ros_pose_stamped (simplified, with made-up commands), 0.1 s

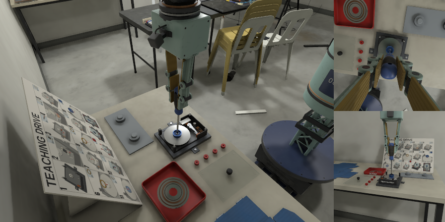R 904 -179 981, 0 0 -100, 3 -100 0, 30. Base. Camera 1180 197 1360, -39 -62 -68, -84 55 -3
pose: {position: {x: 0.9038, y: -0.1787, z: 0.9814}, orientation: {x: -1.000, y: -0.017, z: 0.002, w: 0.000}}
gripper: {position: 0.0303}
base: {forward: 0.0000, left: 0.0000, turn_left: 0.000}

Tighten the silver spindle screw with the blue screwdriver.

pose: {position: {x: 0.9038, y: -0.1776, z: 0.9794}, orientation: {x: -1.000, y: -0.015, z: 0.000, w: -0.001}}
gripper: {position: 0.0215}
base: {forward: -0.0001, left: 0.0001, turn_left: 0.000}
